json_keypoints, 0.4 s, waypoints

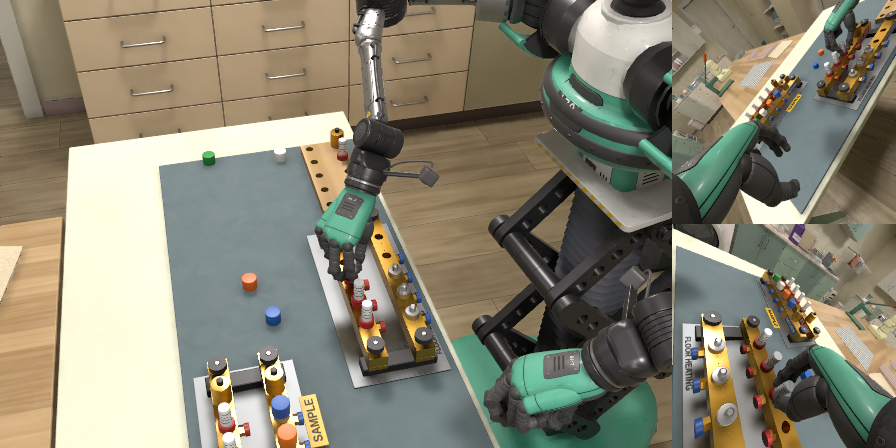R 496 21 81, 2 6 -100, 79 61 5, 7, tips 15 32 124, 23 53 125, 6 55 123, -10 42 56, -22 41 51. L 415 418 171, 0 -1 -100, -85 53 0, 42, tips 15 -18 124, 24 -75 126, 6 -75 125, -9 -40 66, -21 -39 60. Base. Camera 821 857 945, -26 -72 -65, -94 34 0
{"right": {"points": [493.9, 14.1, 200.7, 485.7, 12.9, 80.3, 507.1, 29.4, 81.7], "thumb": [15.1, 32.5, 124.4], "index": [23.2, 53.5, 125.2], "middle": [6.2, 55.5, 123.3], "ring": [-10.3, 42.4, 56.0], "little": [-21.7, 41.5, 50.8]}, "left": {"points": [414.7, 419.1, 290.5, 388.5, 434.5, 170.4, 441.1, 402.1, 170.7], "thumb": [15.3, -18.1, 124.4], "index": [24.0, -74.9, 125.5], "middle": [6.3, -74.9, 124.9], "ring": [-9.5, -40.0, 65.6], "little": [-20.9, -39.3, 59.7]}, "base": [0.0, 0.0, 0.000]}

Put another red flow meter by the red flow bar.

{"right": {"points": [494.0, 13.8, 199.3, 486.8, 13.7, 79.1, 502.6, 25.9, 79.8], "thumb": [16.9, 50.3, 118.7], "index": [21.4, 45.2, 121.9], "middle": [6.1, 50.0, 121.7], "ring": [-10.5, 42.7, 55.9], "little": [-21.2, 41.5, 50.7]}, "left": {"points": [417.2, 419.5, 289.9, 390.9, 434.8, 169.8, 443.2, 402.5, 169.9], "thumb": [15.1, -18.2, 124.4], "index": [23.4, -74.2, 125.5], "middle": [6.4, -75.1, 124.9], "ring": [-9.5, -40.1, 65.7], "little": [-20.8, -39.3, 59.7]}, "base": [0.0, 0.2, 0.001]}
